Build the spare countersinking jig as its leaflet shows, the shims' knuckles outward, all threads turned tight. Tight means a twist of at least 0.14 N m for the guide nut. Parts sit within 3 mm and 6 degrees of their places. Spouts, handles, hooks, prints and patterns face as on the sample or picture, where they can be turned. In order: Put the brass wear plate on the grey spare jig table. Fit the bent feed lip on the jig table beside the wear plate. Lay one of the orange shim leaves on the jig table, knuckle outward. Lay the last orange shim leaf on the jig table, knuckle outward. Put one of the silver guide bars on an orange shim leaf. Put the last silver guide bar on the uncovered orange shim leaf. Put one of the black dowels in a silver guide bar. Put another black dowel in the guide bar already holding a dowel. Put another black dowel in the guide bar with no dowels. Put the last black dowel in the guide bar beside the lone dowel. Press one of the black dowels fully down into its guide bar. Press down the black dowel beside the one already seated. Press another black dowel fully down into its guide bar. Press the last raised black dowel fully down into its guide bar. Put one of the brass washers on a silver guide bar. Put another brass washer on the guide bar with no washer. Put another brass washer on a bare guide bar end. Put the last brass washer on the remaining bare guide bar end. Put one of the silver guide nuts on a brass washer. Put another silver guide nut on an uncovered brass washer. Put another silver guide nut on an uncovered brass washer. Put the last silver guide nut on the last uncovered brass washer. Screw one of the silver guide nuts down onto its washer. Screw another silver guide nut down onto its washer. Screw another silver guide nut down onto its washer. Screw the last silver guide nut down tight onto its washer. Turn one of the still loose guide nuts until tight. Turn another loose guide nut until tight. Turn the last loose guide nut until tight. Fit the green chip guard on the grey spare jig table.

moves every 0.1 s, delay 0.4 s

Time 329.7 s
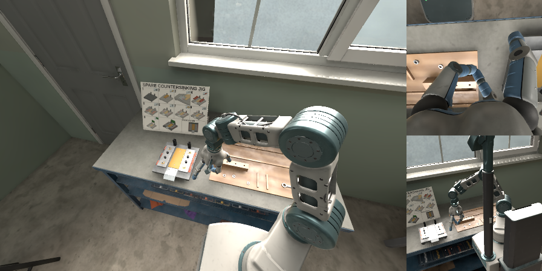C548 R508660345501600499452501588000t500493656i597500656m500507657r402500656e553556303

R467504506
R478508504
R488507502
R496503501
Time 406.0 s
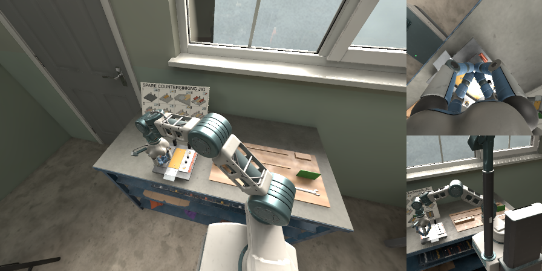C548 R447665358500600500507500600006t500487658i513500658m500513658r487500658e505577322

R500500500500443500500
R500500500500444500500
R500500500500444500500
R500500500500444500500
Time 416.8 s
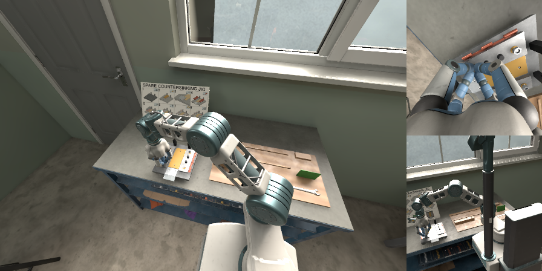C548 R447666358500600500600500494006t500488657i512500657m500513657r488500658e504576322

R500502500
R500497500500497500500
R500491500500491500500t500502499r504500498
R501487501500475499500t500501499i498500499m500497499r502500499
R501486502500459499500t500500499i500500499m500499500r501500500
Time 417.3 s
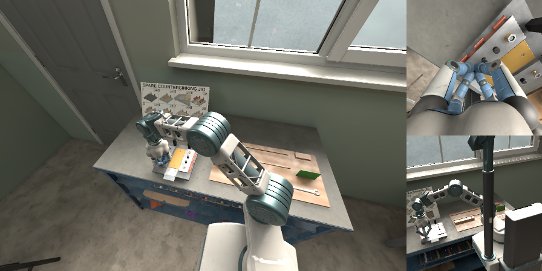C547 R447666358500600500597500474006t500488658i512500658m500513658r488500657e504576322

R501489504500452499500m500499500r500500501
R501491505501450499500m500500499r501500500
R502493506501449499500r500500499
R502495507500449498500m500500499
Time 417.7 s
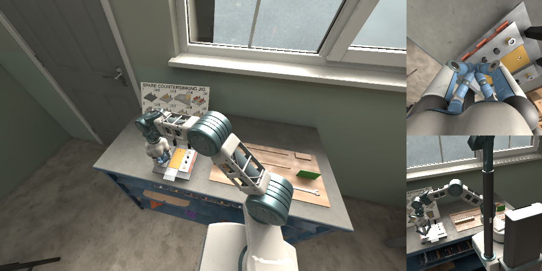C548 R447663358500600500600500492005t500488658i511500658m500512658r488500657e504575322

R502496509500450498500m500499500e499506503
R501497508500450498500r501500500
R502498507500450498500r501500500
R502498508500449498500
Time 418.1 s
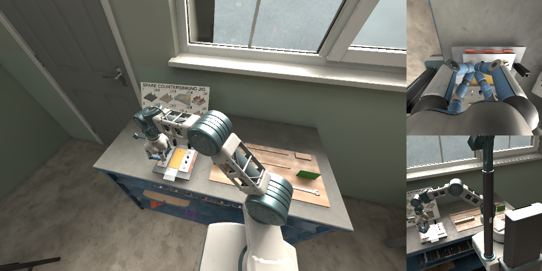C548 R448659361501600502574498567006t500488657i512500657m500513657r487500658e504574322

R502499508500449498500
R502499508500450497500
R502499508500450497500
R501500508499449497500
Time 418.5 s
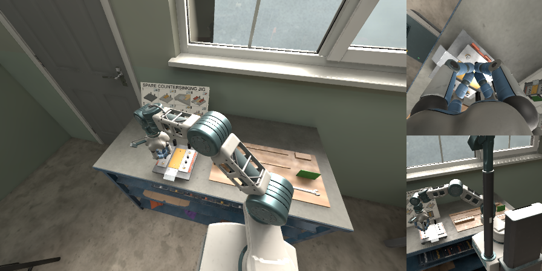C548 R448658364502600503519497598006t500488657i512500657m500513658r487500658e504575322

R502500508499450497500
R502500507499450496500
R502500507499449496500
R502501508499449496500
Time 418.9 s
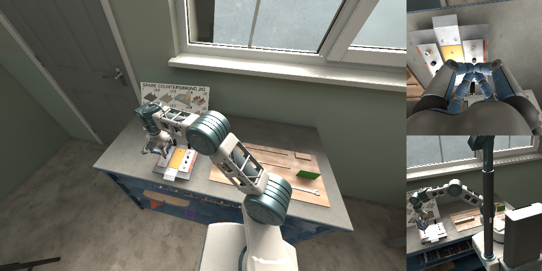C548 R449657367503600505448497585006t500488657i512500657m500513658r487500658e504575323

R502501508499450496500e497504502
R502501508499450496500e498504502
R503501508499450496500e498502502
R502501508499450496500
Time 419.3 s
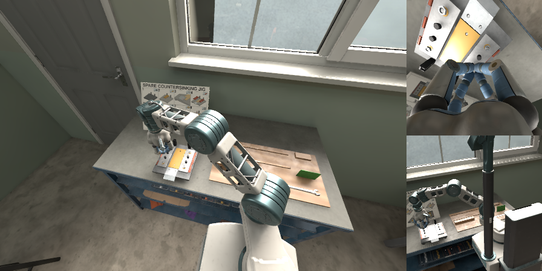C548 R450657371504600506404502528006t500488657i512500657m500513658r487500658e502575324

R502502509498450495500
R502502509498449495500
R502503509498449495500
R502504508498450495500
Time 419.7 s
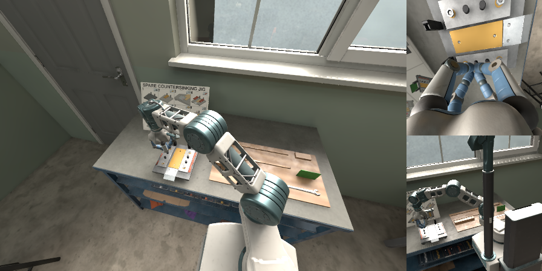C548 R451657374505600507411508456006t500488657i512500657m500513658r487500658e501577325

R502507507498451495500
R501508506499455496500
R501505503499472497500
R501502501
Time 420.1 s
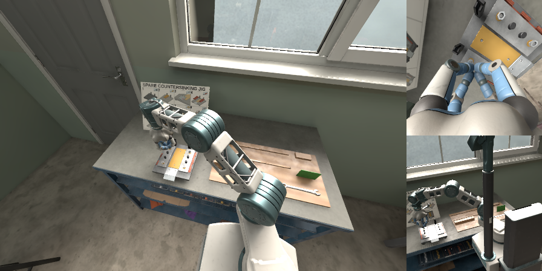C548 R451658378506599508464510407006t500488657i512500657m500513658r487500658e500577326

R500501500500498500500
hold
hold
hold
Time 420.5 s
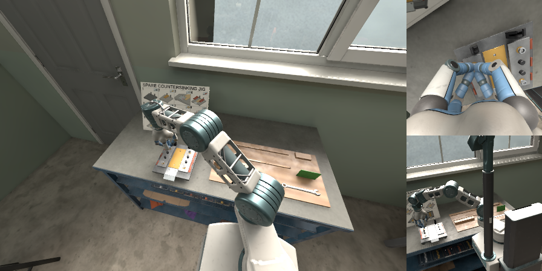C548 R452661381507599510523508403006t500488657i512500657m500513658r487500658e498578327

hold
hold
R500503500500494499500
R501508501499489499500
R501511501499491499500
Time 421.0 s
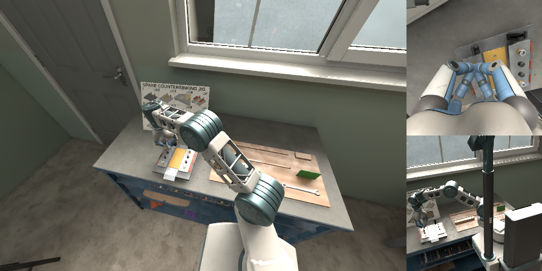C548 R452661381507599510525508404006t500488657i512500657m500513658r487500658e498578327

R502510502500496500500
R500506501
Ri499500500
hold
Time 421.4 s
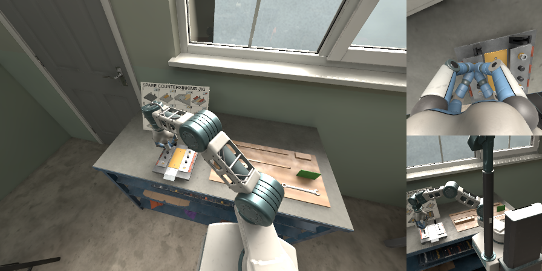C548 R452663381507599510534507406006t500488657i512500657m500513658r487500658e498578328

hold
R501503501501522502500t500500501i499500500e501504502
R501503501503545504500m500498499
R501503500504556505500t500501500r502500499
R500503500504557505500
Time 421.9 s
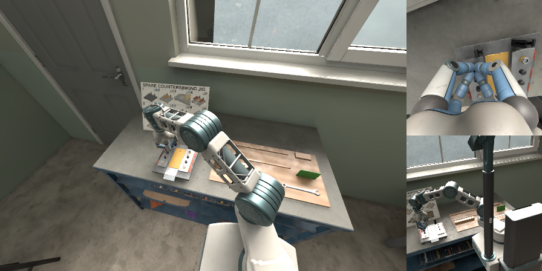C547 R452665381506599510536507407006t500488657i513500657m500513658r487500658e498579328

R500503501503556506500r503500499
R501503501503556506500i498500500e503504502
R501503500504557505500m500497499
R501503500504557505500r503500499
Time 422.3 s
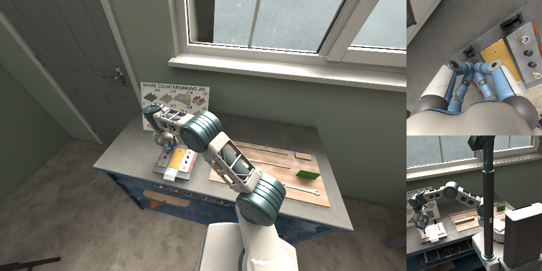C547 R452665381507599510486511402006t500487658i513500658m500513658r487500658e498580328

R500503500504557506500
R501503501503556506500i498500499
R501503501503556506500t500502499m500496498r504500499e501506503
R500503501503557506500
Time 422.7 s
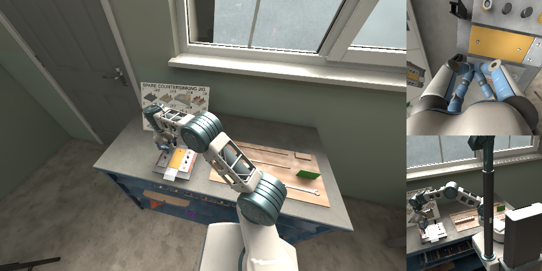C548 R452665381507599510418511444006t500488658i513500658m500513658r487500658e498581328

R501503500504557506500i497500499
R501504500504556505500i497500498r503500498
R500504500503556505500m500496498r503500498
R500504500503556506500t500502499e502507502
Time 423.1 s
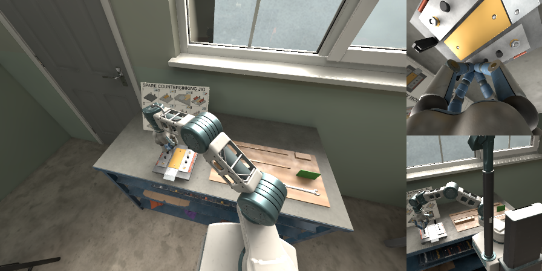C547 R452665381507599510402504521007t500487658i513500658m500513658r487500658e499581328

R501503501504557506500e503508501
R501503500504557506500m500496498
R500504501504557506500i496500498
R500503501503556505500
